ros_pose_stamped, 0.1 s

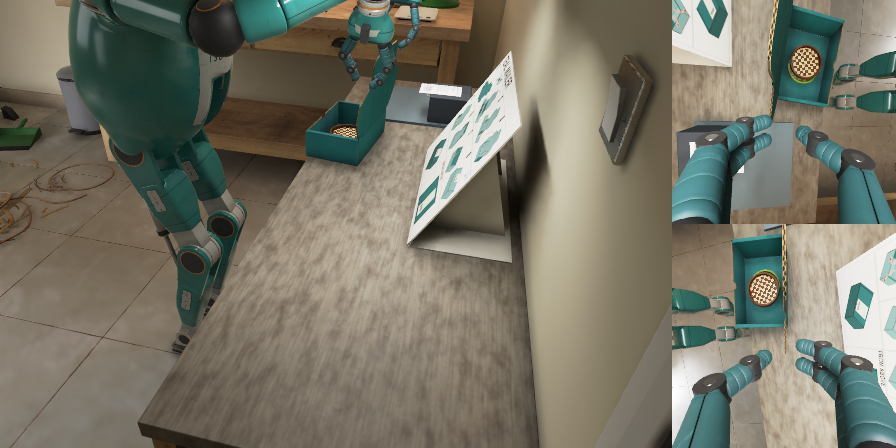R 536 -150 1032, -9 27 -96, 99 -9 -12, 25, tips 0 -22 145, 12 21 146, -12 20 146. L 552 146 1031, -11 -24 -96, -99 1 11, 26, tips 0 22 145, 12 -21 147, -12 -21 147. Base. Camera 721 -1191 1383, -18 80 -57, 97 24 2
right_pose: {position: {x: 0.5364, y: -0.1504, z: 1.0317}, orientation: {x: -0.736, y: -0.662, z: -0.056, w: 0.130}}
right_gripper: {position: 0.0253}
right_thumb: {thumb_x: 0.0000, thumb_y: -0.0218, thumb_z: 0.1451}
right_index: {index_x: 0.0115, index_y: 0.0209, index_z: 0.1463}
right_middle: {middle_x: -0.0115, middle_y: 0.0203, middle_z: 0.1464}
left_pose: {position: {x: 0.5525, y: 0.1456, z: 1.0311}, orientation: {x: 0.701, y: -0.701, z: 0.047, w: 0.125}}
left_gripper: {position: 0.0258}
left_thumb: {thumb_x: 0.0000, thumb_y: 0.0217, thumb_z: 0.1452}
left_index: {index_x: 0.0115, index_y: -0.0212, index_z: 0.1467}
left_middle: {middle_x: -0.0115, middle_y: -0.0211, middle_z: 0.1466}
base: {forward: 0.0000, left: 0.0000, turn_left: 0.000}

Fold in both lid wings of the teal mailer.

right_pose: {position: {x: 0.5361, y: -0.1513, z: 1.0318}, orientation: {x: -0.735, y: -0.664, z: -0.058, w: 0.128}}
right_gripper: {position: 0.0261}
right_thumb: {thumb_x: 0.0000, thumb_y: -0.0223, thumb_z: 0.1450}
right_index: {index_x: 0.0115, index_y: 0.0213, index_z: 0.1463}
right_middle: {middle_x: -0.0115, middle_y: 0.0208, middle_z: 0.1465}
left_pose: {position: {x: 0.5705, y: 0.1424, z: 1.0302}, orientation: {x: 0.669, y: -0.731, z: 0.040, w: 0.126}}
left_gripper: {position: 0.0259}
left_thumb: {thumb_x: 0.0000, thumb_y: 0.0215, thumb_z: 0.1454}
left_index: {index_x: 0.0115, index_y: -0.0212, index_z: 0.1469}
left_middle: {middle_x: -0.0115, middle_y: -0.0211, middle_z: 0.1468}
base: {forward: -0.0001, left: 0.0000, turn_left: 0.000}
